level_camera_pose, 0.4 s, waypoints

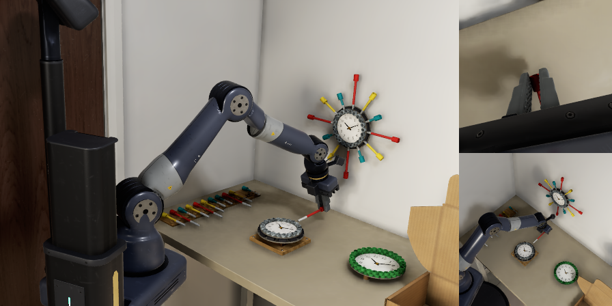R 330 750 1754, 26 93 25, 70 0 -72, 13. Camera 1607, 1 31 95, 100 -4 0
R583687688526593525570500428013

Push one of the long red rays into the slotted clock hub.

R582689688526593525570500428009
